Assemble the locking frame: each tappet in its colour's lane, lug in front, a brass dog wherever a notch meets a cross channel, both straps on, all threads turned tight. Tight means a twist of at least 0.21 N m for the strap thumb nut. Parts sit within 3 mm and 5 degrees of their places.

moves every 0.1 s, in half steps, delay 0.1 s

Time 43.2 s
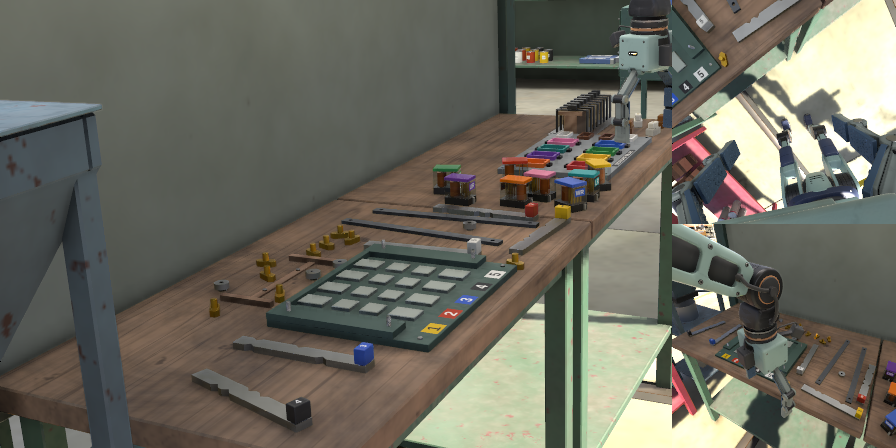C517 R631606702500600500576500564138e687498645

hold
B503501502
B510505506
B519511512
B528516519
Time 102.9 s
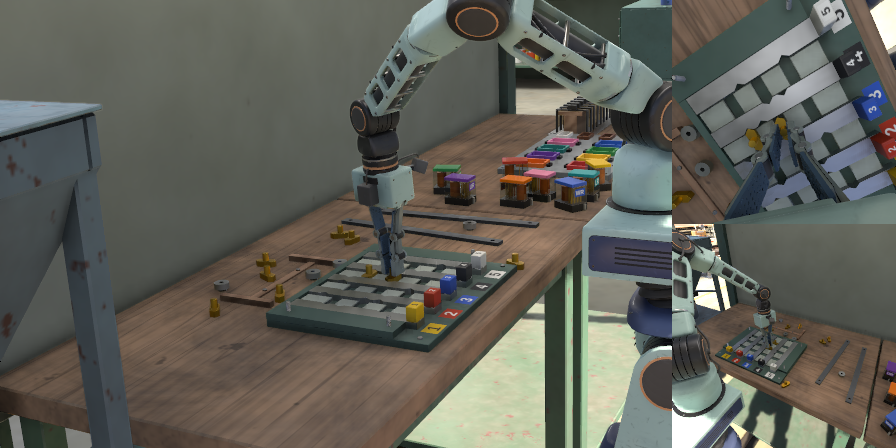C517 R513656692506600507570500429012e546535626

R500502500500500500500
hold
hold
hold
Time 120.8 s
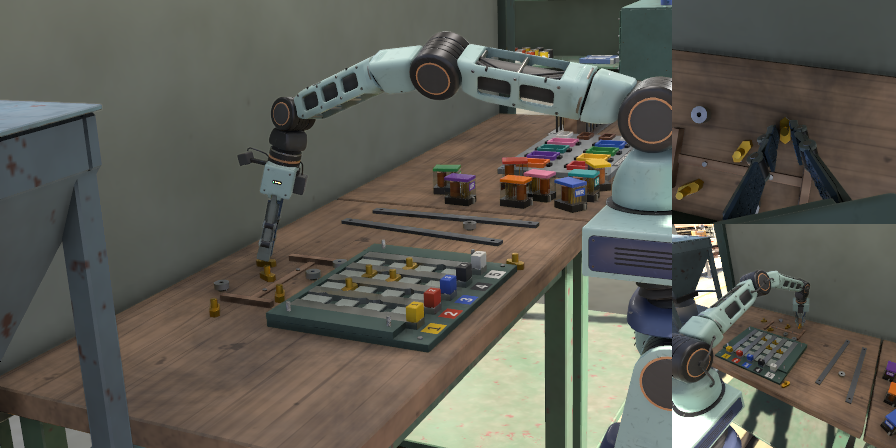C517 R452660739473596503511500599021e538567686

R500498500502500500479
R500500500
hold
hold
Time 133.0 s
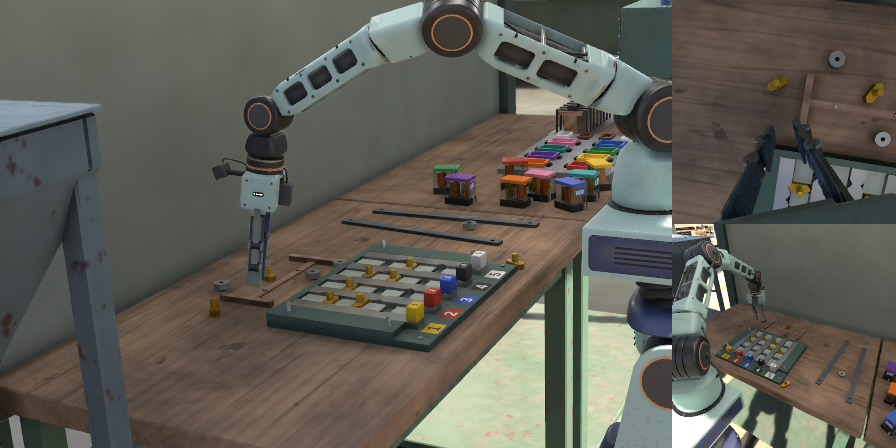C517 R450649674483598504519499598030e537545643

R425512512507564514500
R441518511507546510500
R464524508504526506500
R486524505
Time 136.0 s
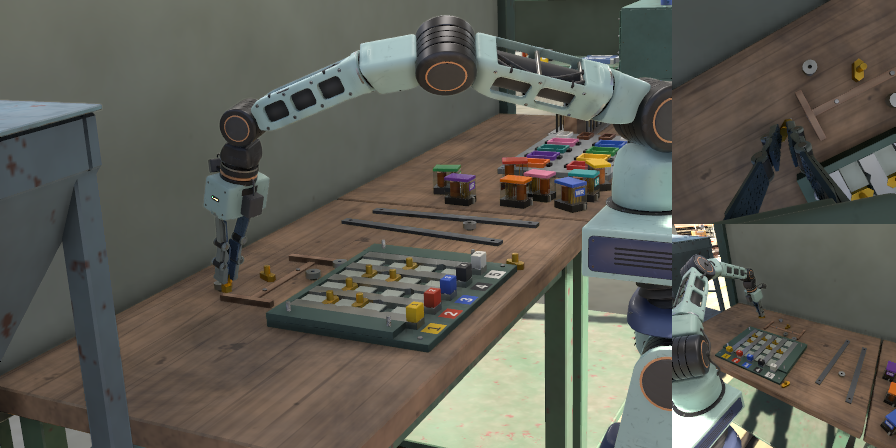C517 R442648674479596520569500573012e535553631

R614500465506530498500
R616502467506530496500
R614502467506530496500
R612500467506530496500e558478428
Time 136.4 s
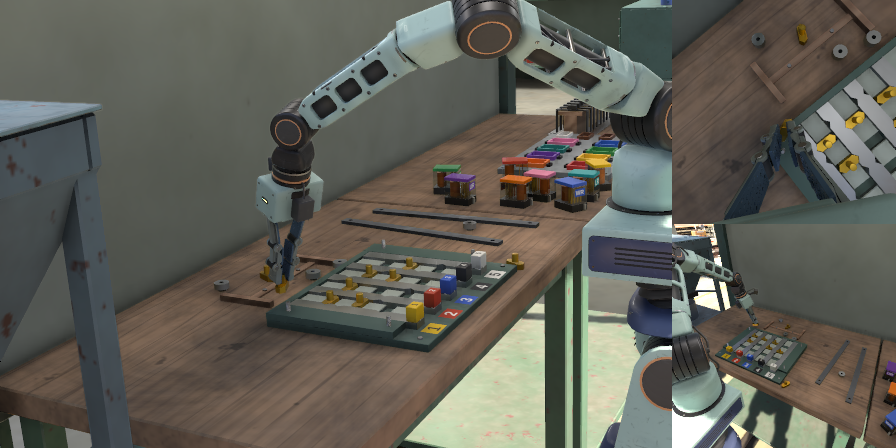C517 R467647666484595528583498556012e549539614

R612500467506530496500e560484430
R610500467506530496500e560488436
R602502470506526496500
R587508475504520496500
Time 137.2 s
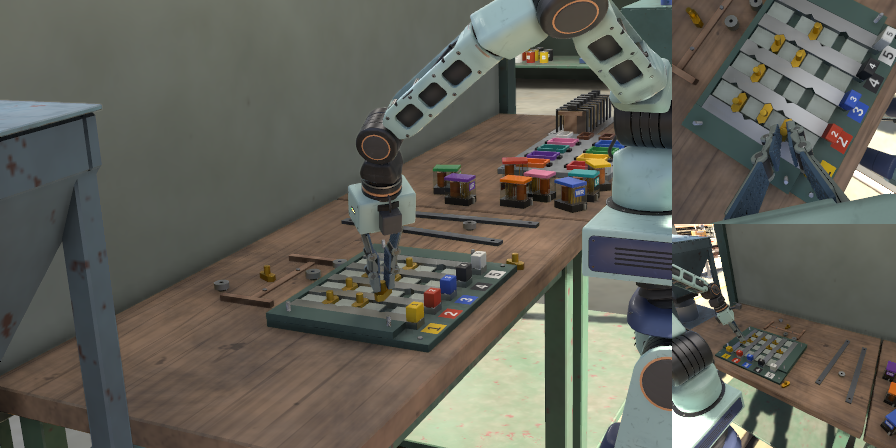C517 R507649654497593536596493526012e570533593

hold
R500500500
hold
hold
R500506498500502500500
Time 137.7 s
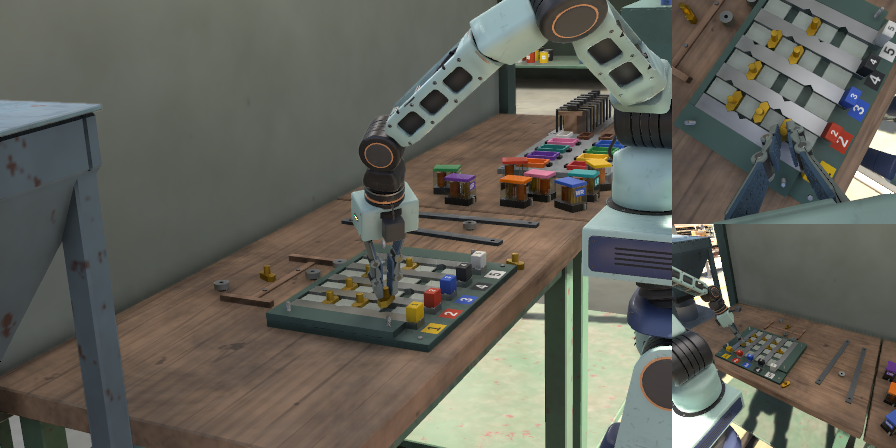C517 R507652654497593536596493526012e570534592

R500514498500504500500
R500512496500504500500
R498504496496502502500
R500504500488500507500
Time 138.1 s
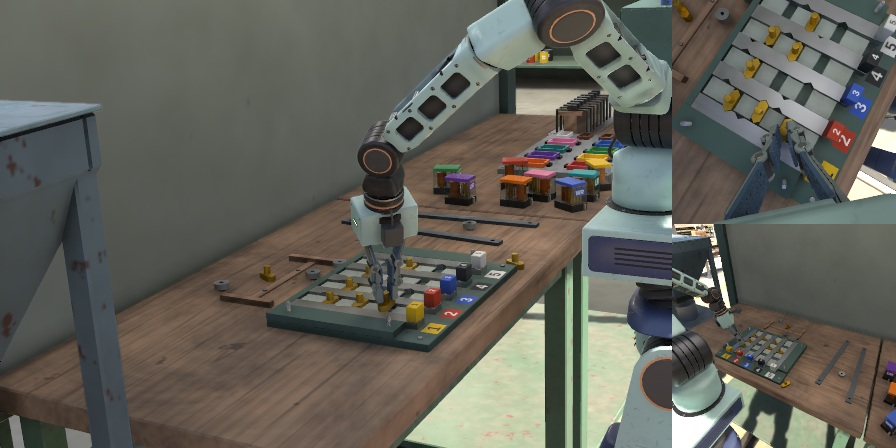C517 R507654654498593537597492524012e569535592

R502508506481500511500
R502510504
R502512502496500502510
hold
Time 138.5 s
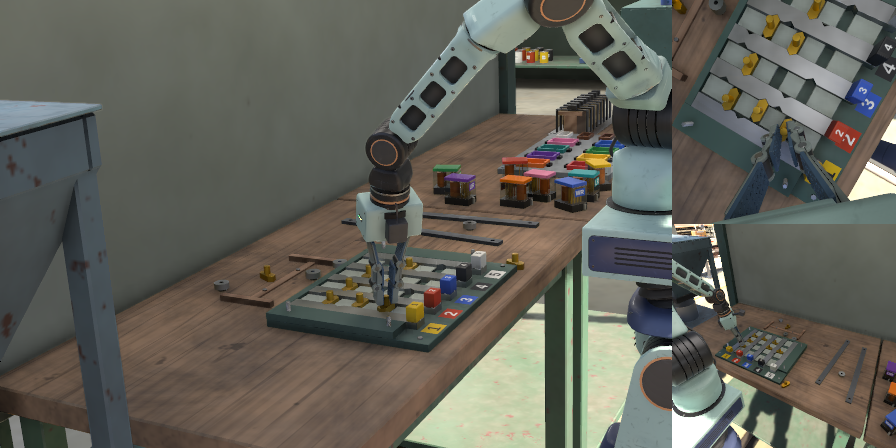C517 R508655654493596527597500524012e567529600

hold
hold
hold
hold
R498482502
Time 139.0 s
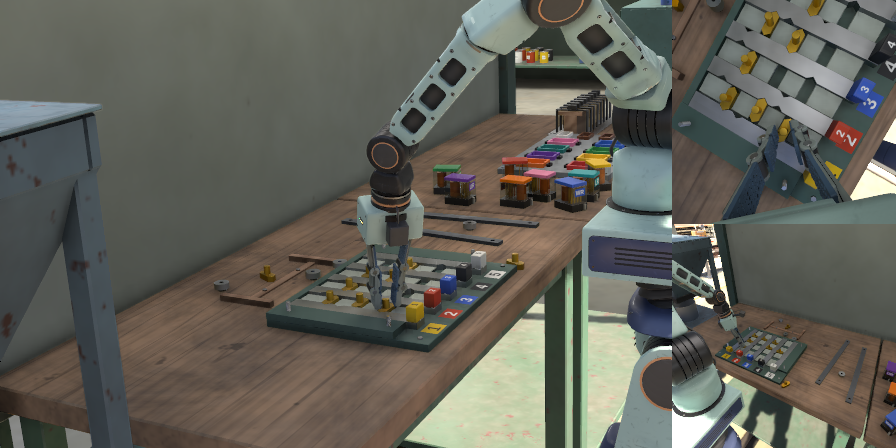C517 R508656654493596527597500524022e567529600

R492464508
R472462534498496500500
R447470561498494498508
R431484580496490498500e443512557
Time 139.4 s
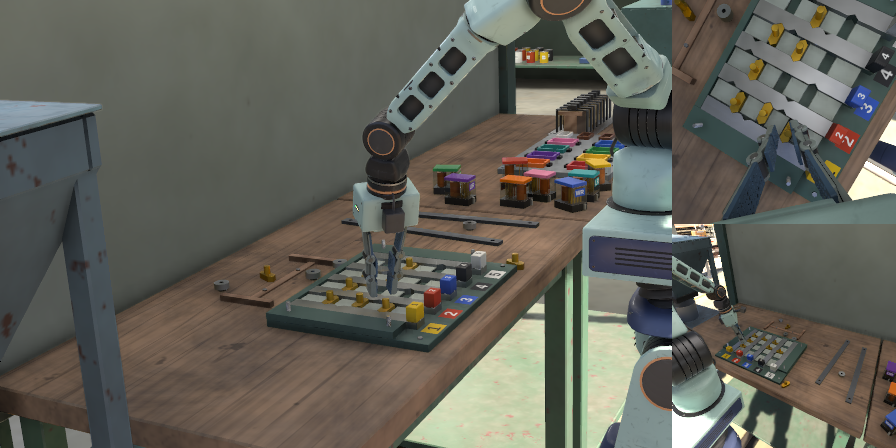C517 R505650657492596527597501526022e567527602

R425494587494486498500
R423498589494486498500
R421500593496486500500
R423502591496486500500
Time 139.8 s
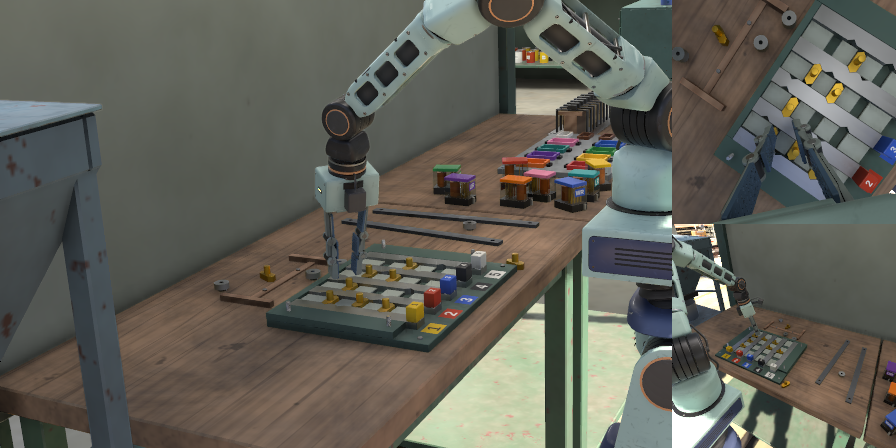C517 R489648676492597522594499534030e553531618

R421500591496484500500
R421500591496484500500
R423500591496486500500e453558587
R425500589494486500500e457566591
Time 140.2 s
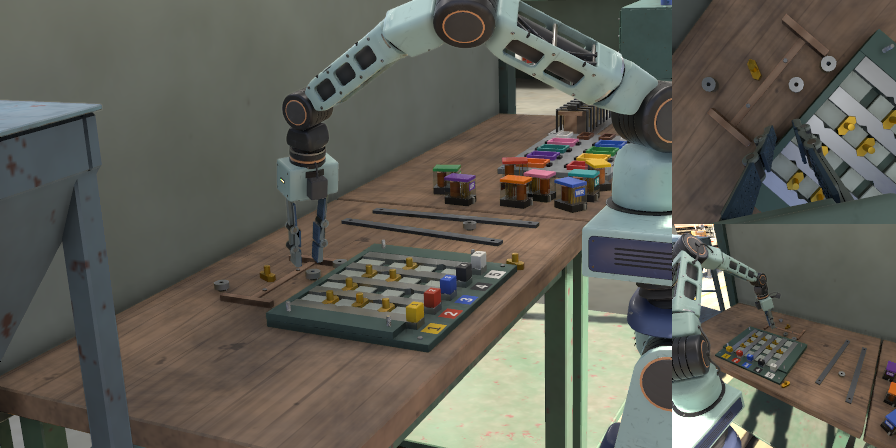C517 R472648696492598518590499545030e541540637

R429502582496486500500
R440514570498490500500
R453524553498492500500
R472528530
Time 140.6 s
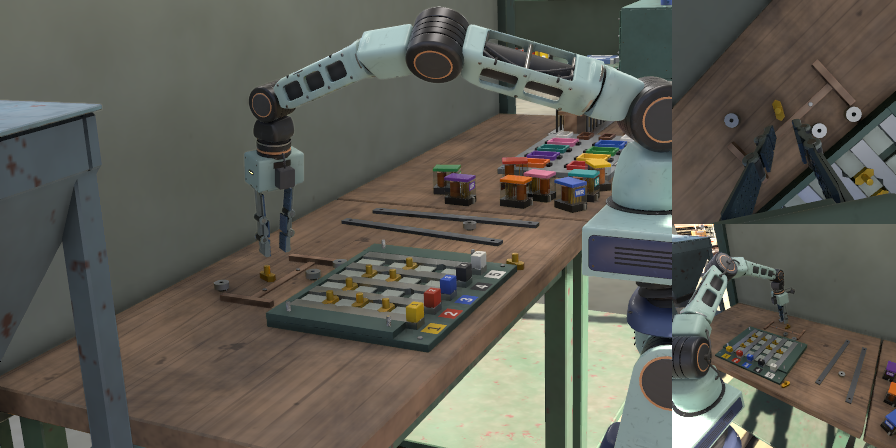C517 R457650714492599515585499553030e533557657

R487526511
R496516500
R498506500
hold
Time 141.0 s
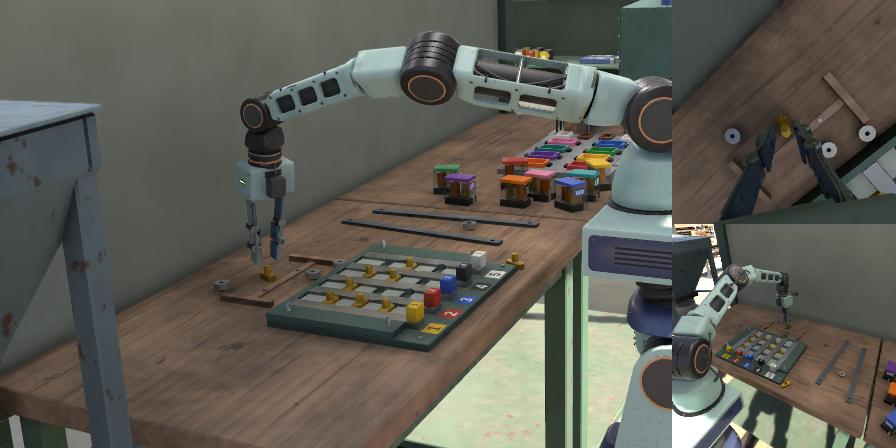C517 R453655718492599514584499554030e531565663

hold
R500512498
R500524498500500502491
R500526500
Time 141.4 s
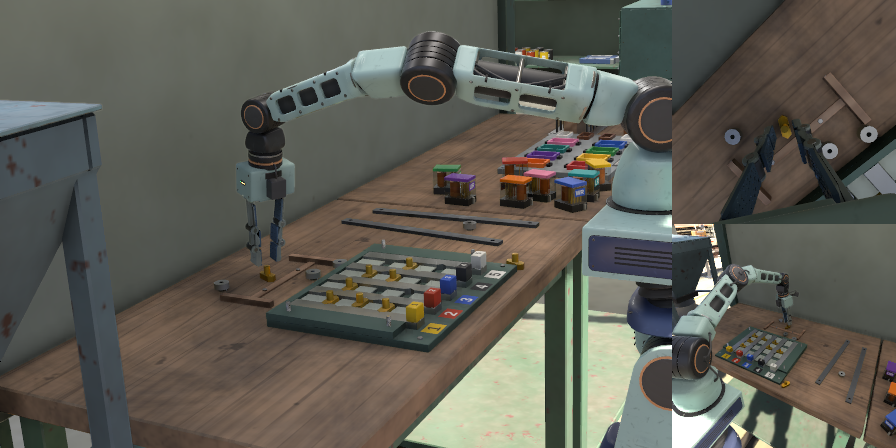C517 R453656718491599514584500554030e531565663

R500518500500500500500
R500510500
hold
hold
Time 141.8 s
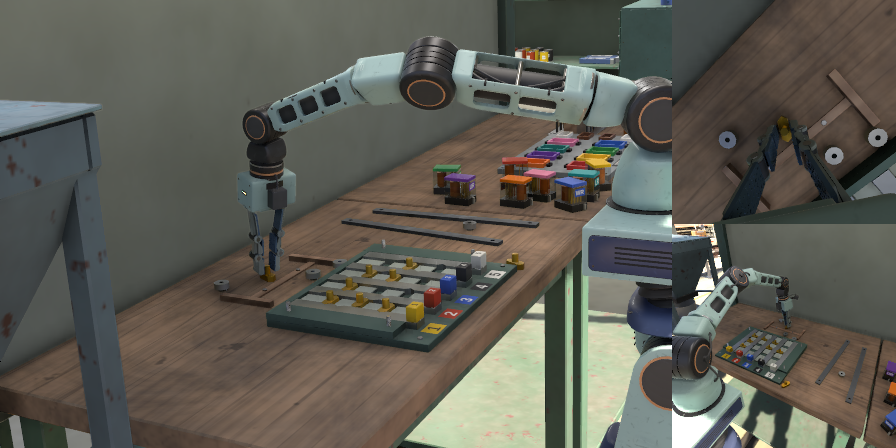C517 R453660718491599514584500554021e531567663

R500500500500500500479
hold
hold
hold
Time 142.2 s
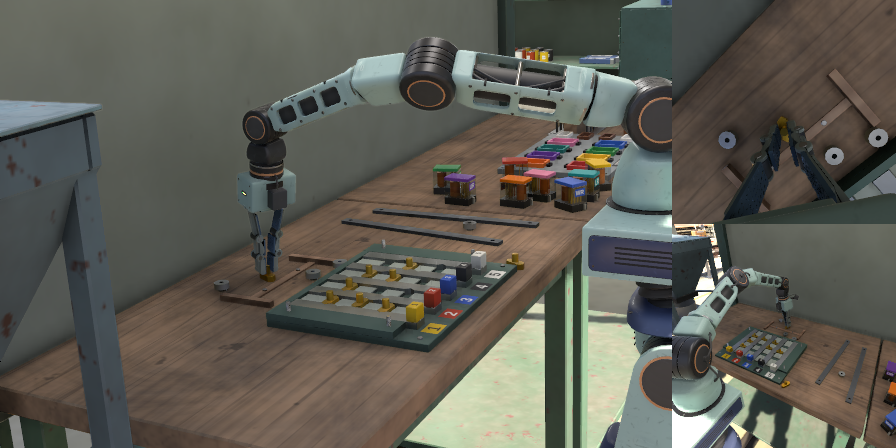C517 R453660718491599514584500554012e531567663

hold
hold
R500482500
R504462498
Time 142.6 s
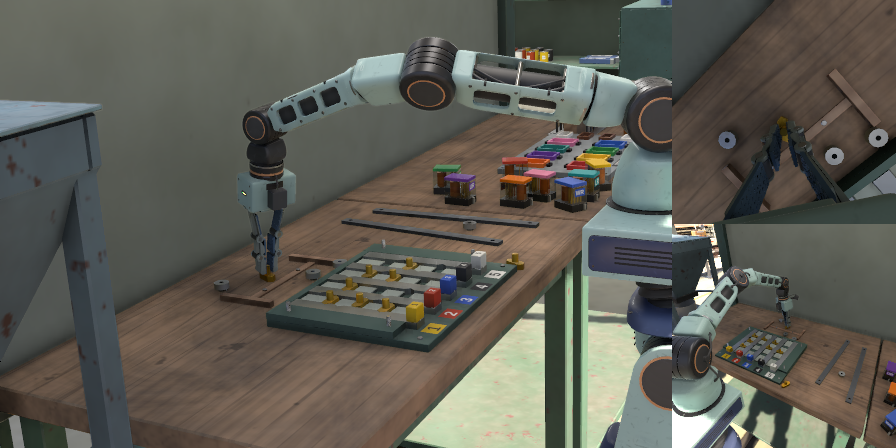C517 R453660718491599514584500554012e531567663

R521444485500508500500
R542438469498518498500
R567456450498532498500
R586482437496544496500e525430416
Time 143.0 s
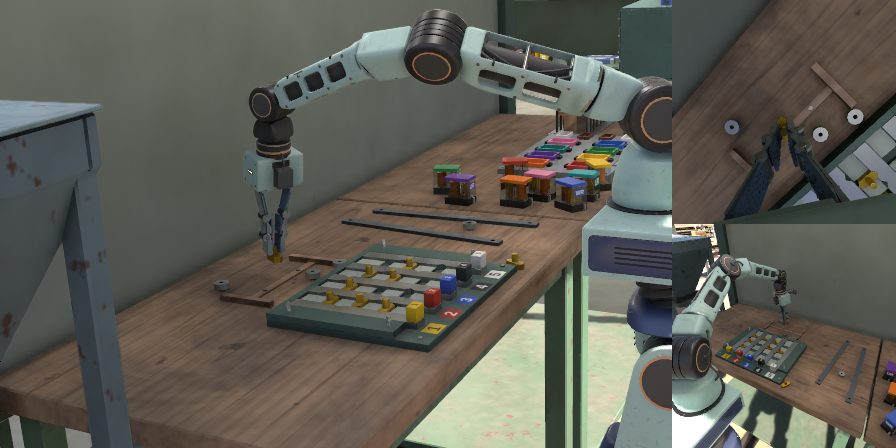C517 R460648714492599514589501546012e533555658

R596496430494550496500e529442416
R596498432494550496500
R596500432494550496500
R594500432494550496500
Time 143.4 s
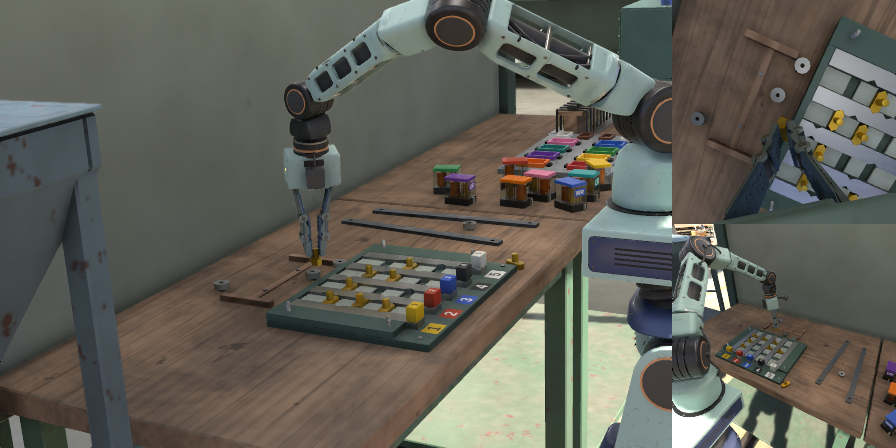C517 R481647699497599511599502511012e540540640

R594500432496550496500
R594500432496550498500e543462439
R592500432494550500500e545466445
R586502437494546500500
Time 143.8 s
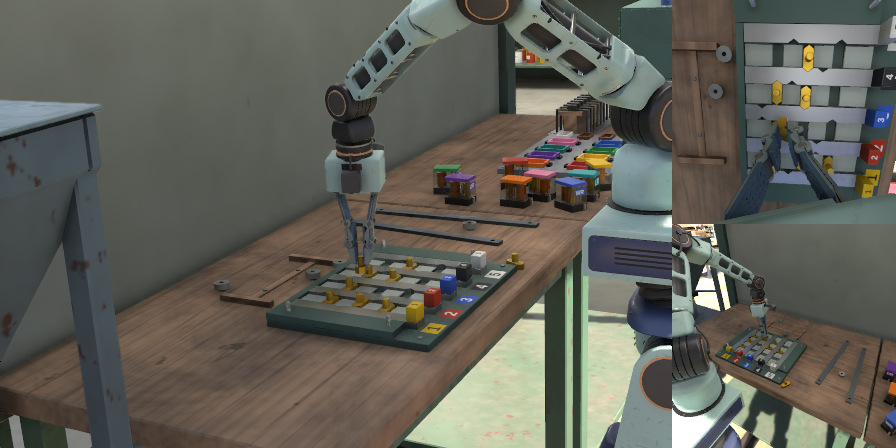C517 R501647684500600508596502473012e550530627

R571508448496534498500
R556512461498524498500
R535518476498514498500
R519520487
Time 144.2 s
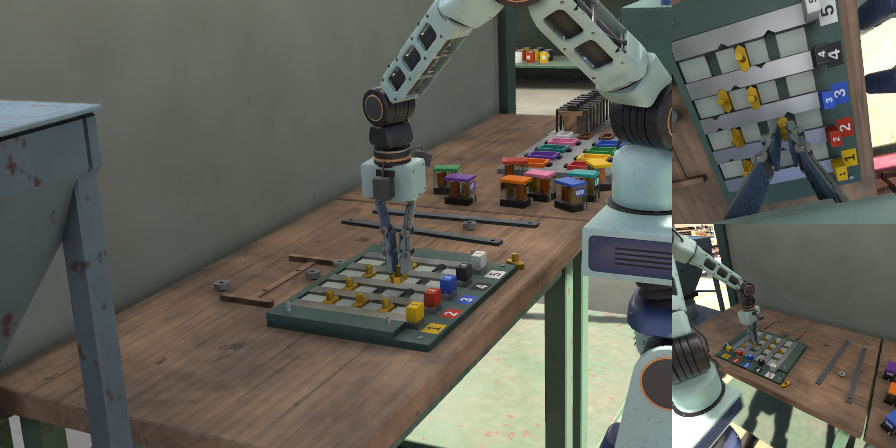C517 R516649673502600505587501451012e559524619

R506514496
hold
hold
hold
R500508500
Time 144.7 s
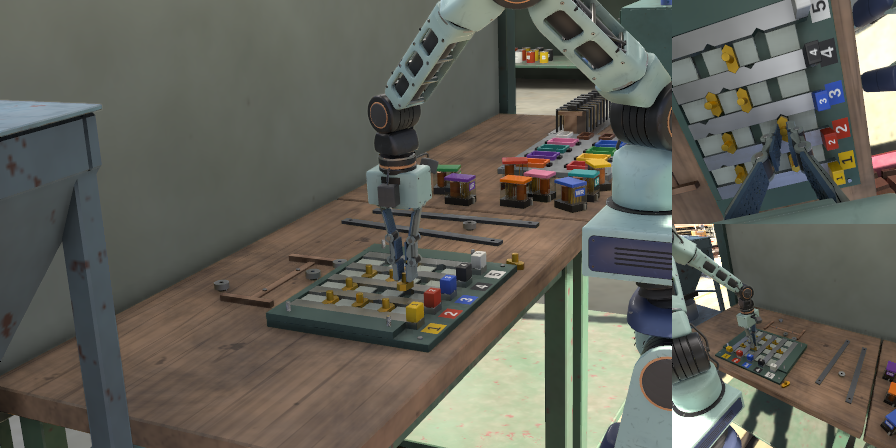C517 R517652672502600504587500450012e559524618

R498514500
R500510502502500500500
R502504504504500498500
R502506500512500493500
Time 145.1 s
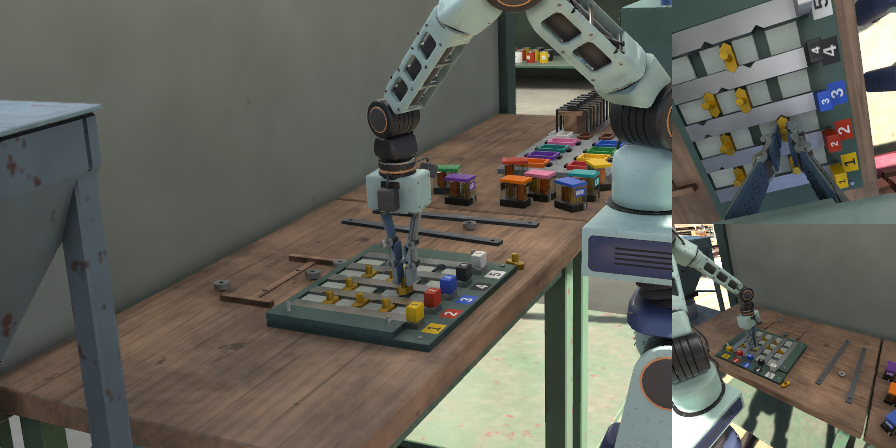C517 R517654672502600505587501450012e558525618

R498510496517500489500
R498514494514500493500
R498514496506500500510
R500508500500500500500
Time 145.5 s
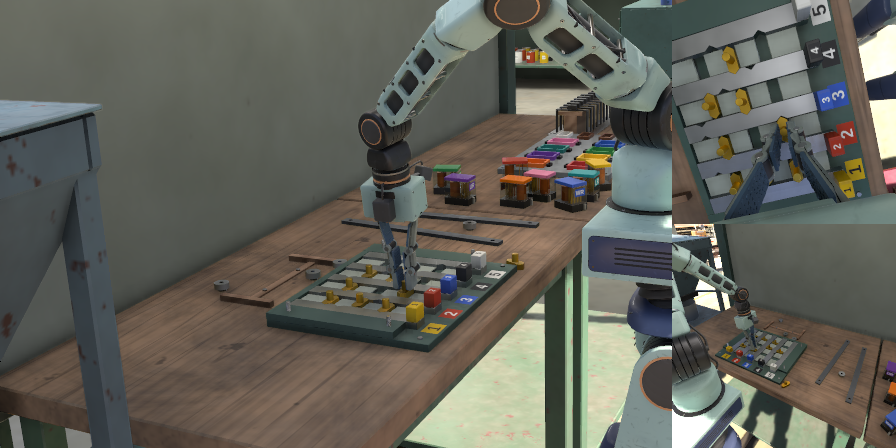C517 R517656671508599514587500450012e557531611

R500504500
hold
hold
hold
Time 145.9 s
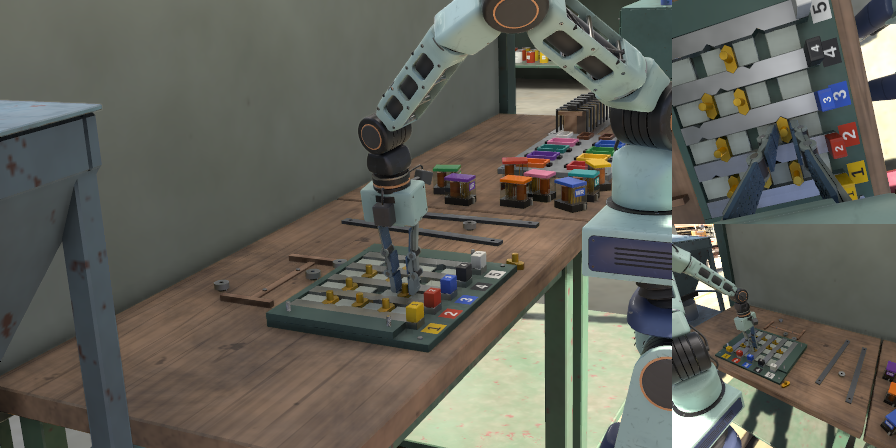C517 R517657671508599514587500450022e556532611

R500480500
R506460504500498500500
R531454524498488502500e531458516
R559456547494474502508e539438544
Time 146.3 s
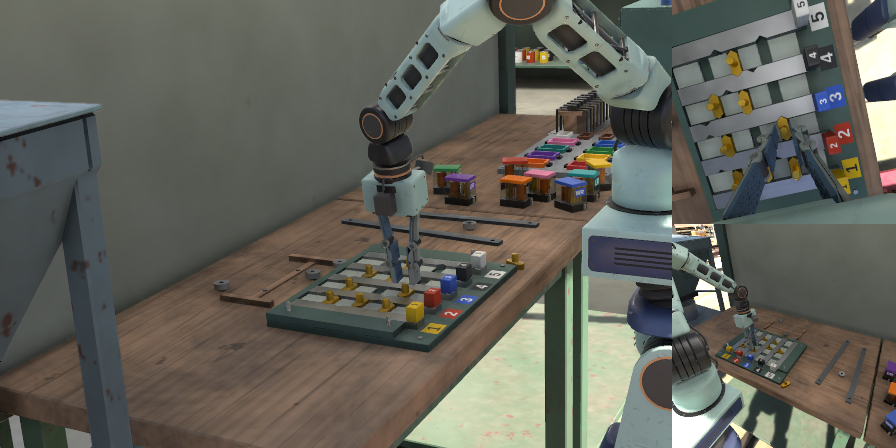C517 R518651672507599514588501452022e559529611

R578472564490460503500
R588492571488450503500
R595500575488444503500
R597500574488442501500
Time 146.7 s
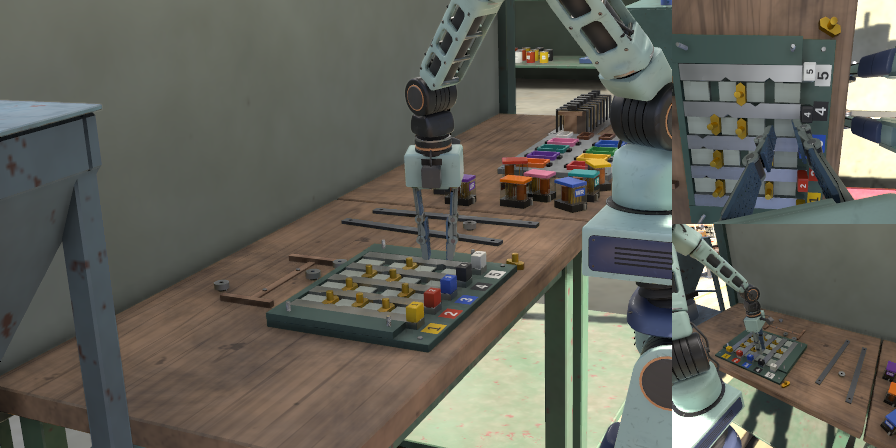C517 R536647686501600508598500482030e567514627

R596498572488442499500
R594500573488444497500
R594502573490444495500
R590506571490446495500e504506572
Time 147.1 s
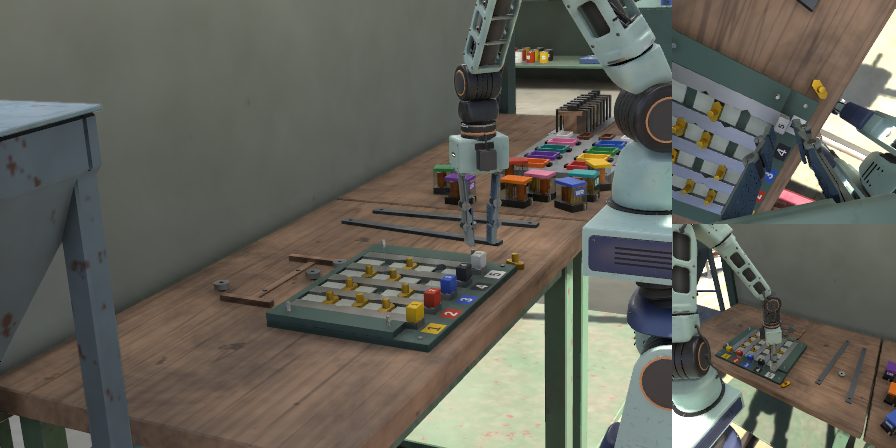C517 R557647702500600498597500525030e575506652

R574520558492458494500e488516565
R554534541496470496500e479522555
R531536522498482496500e478522541
R513530509e481518525
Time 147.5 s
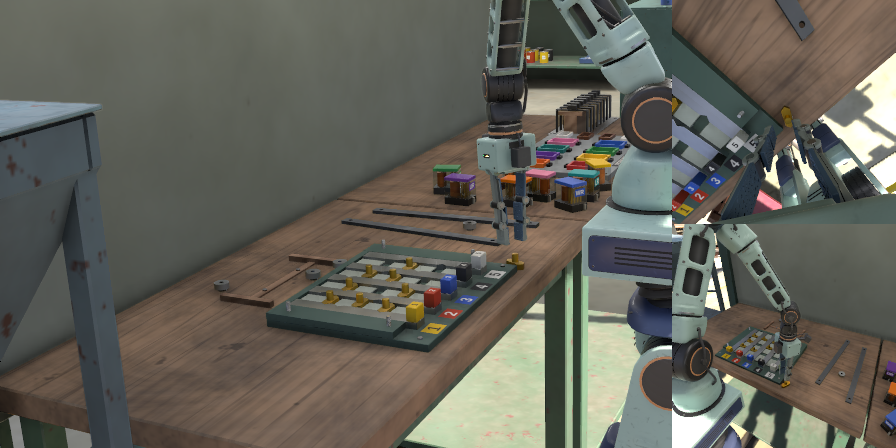C517 R572652713504600493586500552030e574509667

R502516502
R500506500
hold
hold
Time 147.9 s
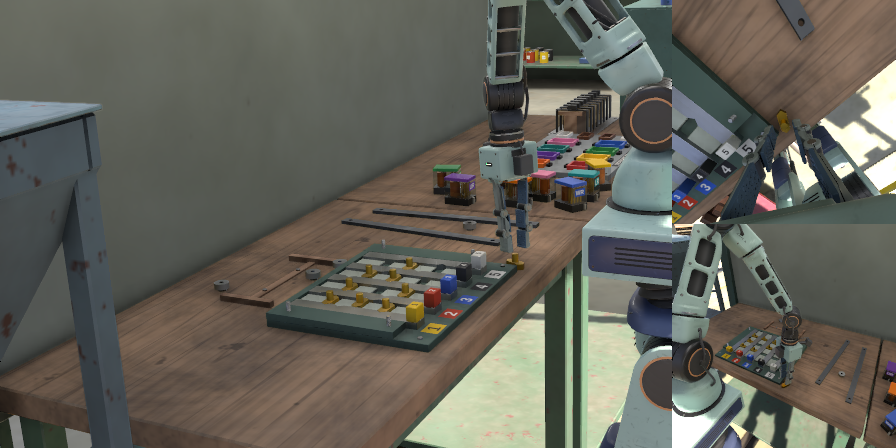C517 R573655714505600493585499553030e572512671

R500512500
R500524500500500500491
R500526500
R500520500
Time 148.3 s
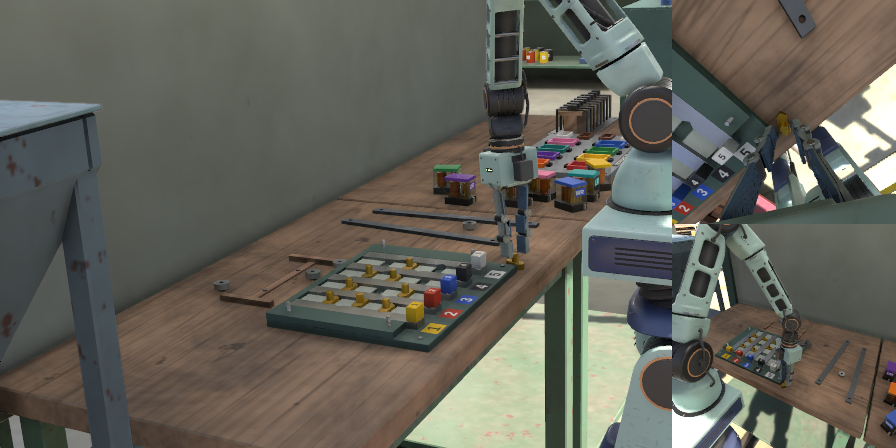C517 R573658714505600493585499553024e570513672

R500510500
hold
hold
R500500498500500500479
hold
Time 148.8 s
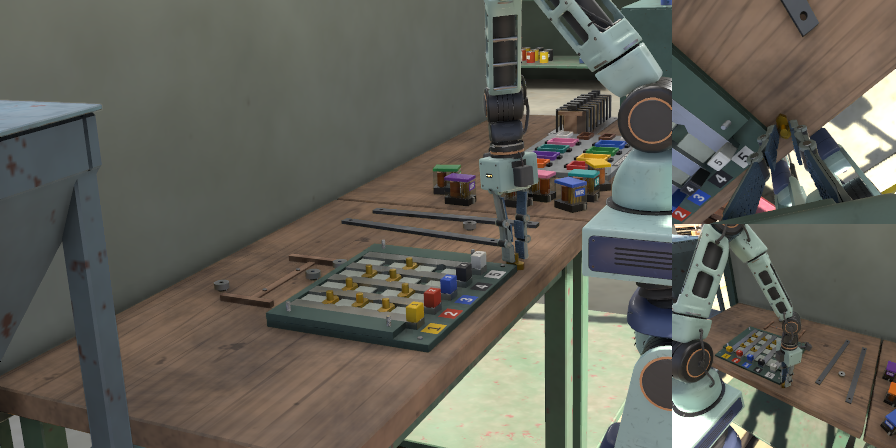C517 R573660714505600493585499553021e569515674

hold
hold
hold
hold
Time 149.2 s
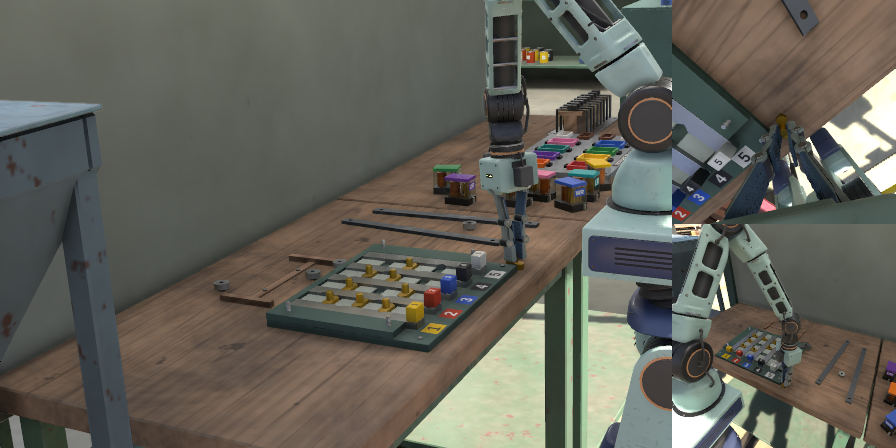C517 R573660713505600493585499553012e569515674

R500484500
R498466500500502500500
R492444498500510500500
R480430495498522498500
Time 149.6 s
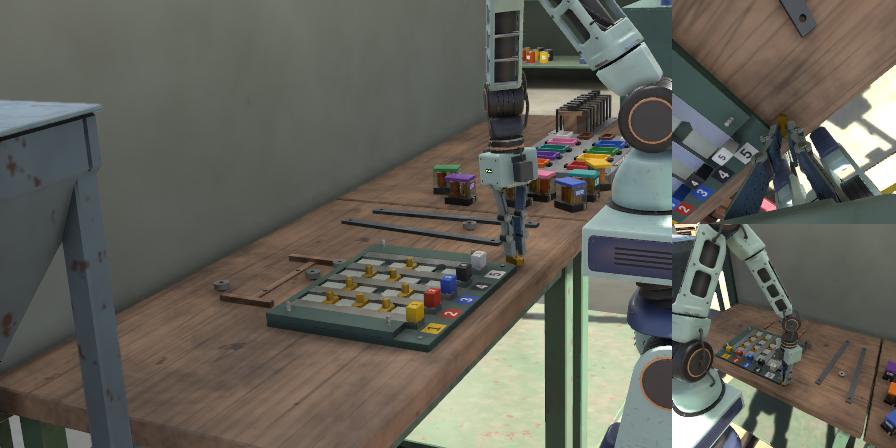C517 R573657713505600493585499552012e571512672

R451438485496546498500
R420458475494566496500e477504453
R402480470492576498500e460518460
R400496468490576501500
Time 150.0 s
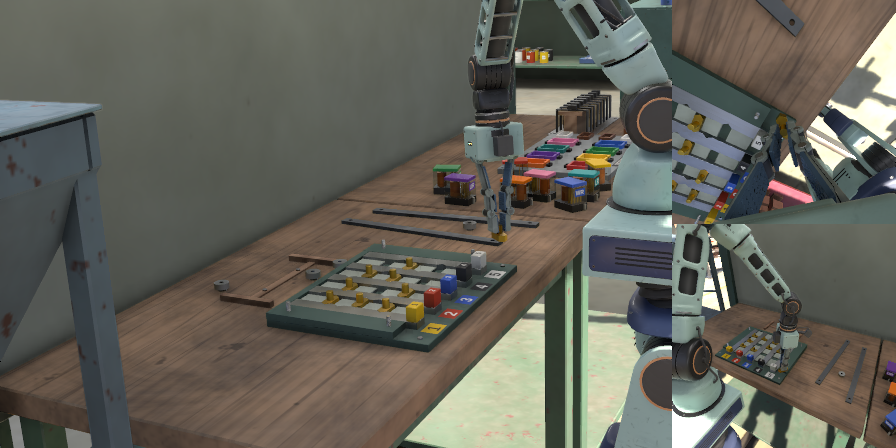C517 R562644710503599489598499522012e572509661

R404504470492574502500
R412512473492566502500
R433526478494554504500
R453536487496540504500
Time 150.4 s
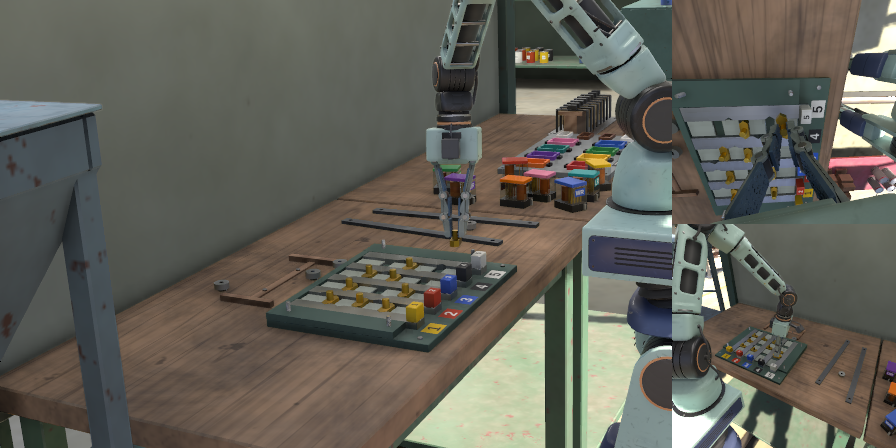C517 R542645704496599484595499468012e563514655

R478534495498522502500
R492526498500510502500
R498514500
hold
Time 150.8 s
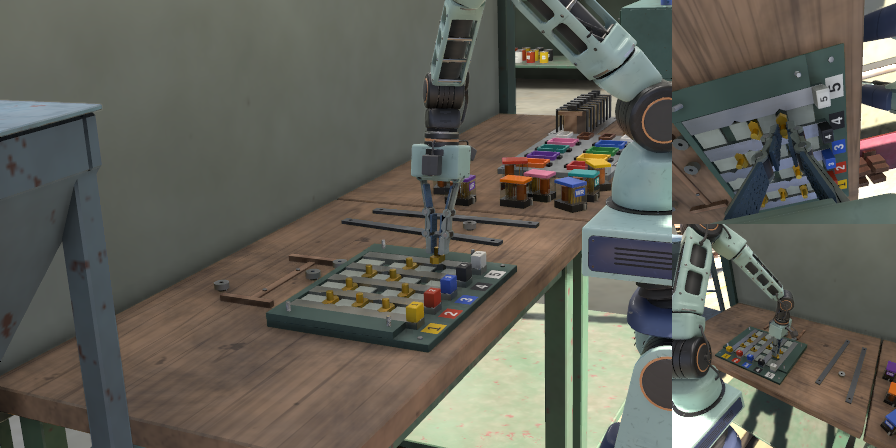C517 R535652702491598484587500450012e558518656

hold
R502508500
R502514500
R502510502
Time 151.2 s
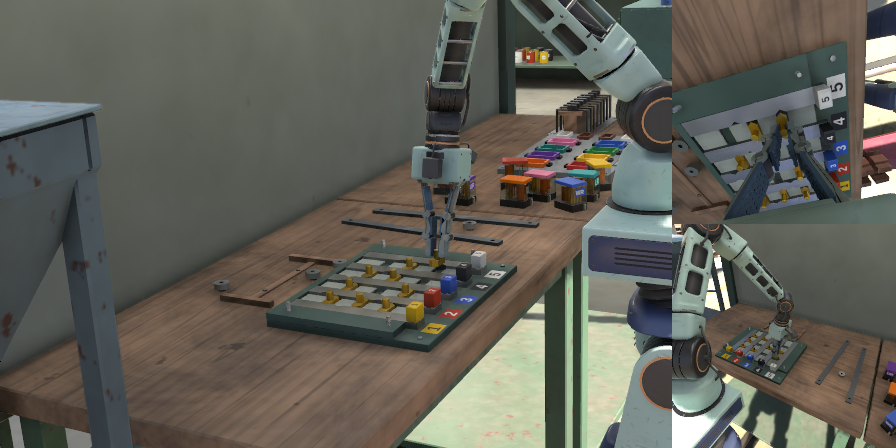C517 R535653702490598484587500450012e558519656

R502504504502500498500
R500506498512500493500
R498510494519500489500
R498512494e486512463
